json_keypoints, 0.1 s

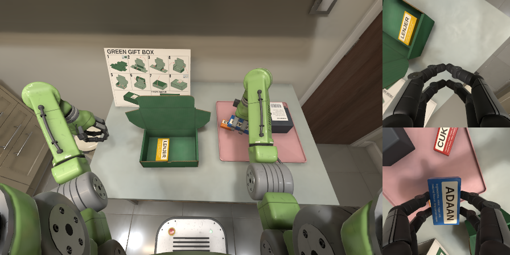R 533 -214 127, 1 0 -100, -89 46 -1, 50, tips 18 -35 146, 18 32 146, -18 32 146, -18 -34 147. L 456 364 159, 8 -22 -97, -49 84 -23, 0, tips 19 5 146, 18 -8 146, -18 -7 146, -18 6 146. Base. Head 0 57. Camera 104 1 770, 54 0 -84, 0 -100 0
{"right": {"points": [531.8, -213.3, 246.9, 564.6, -229.8, 127.3, 502.0, -197.5, 126.4], "thumb": [18.5, -34.9, 145.9], "index": [18.4, 31.5, 146.1], "middle": [-18.4, 31.9, 146.1], "ring": [-18.4, -34.4, 146.6]}, "left": {"points": [447.0, 389.8, 275.8, 451.4, 372.2, 156.7, 461.2, 355.4, 161.3], "thumb": [18.8, 5.5, 146.1], "index": [18.4, -7.6, 146.1], "middle": [-18.4, -6.6, 146.1], "ring": [-18.4, 6.5, 145.6]}, "base": [0.0, 0.0, 0.000], "head": [0.002, 1.000]}

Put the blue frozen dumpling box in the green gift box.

{"right": {"points": [500.4, -189.9, 246.3, 523.1, -206.2, 126.3, 478.5, -172.7, 126.3], "thumb": [18.5, -22.9, 143.8], "index": [18.4, 9.2, 139.9], "middle": [-18.4, 9.2, 139.9], "ring": [-18.4, -9.1, 139.8]}, "left": {"points": [446.6, 389.5, 276.2, 451.1, 372.0, 157.1, 460.9, 355.1, 161.7], "thumb": [18.8, 3.1, 145.1], "index": [18.4, -4.4, 145.1], "middle": [-18.4, -3.6, 144.2], "ring": [-18.4, 3.1, 144.2]}, "base": [-0.1, 0.1, 0.000]}
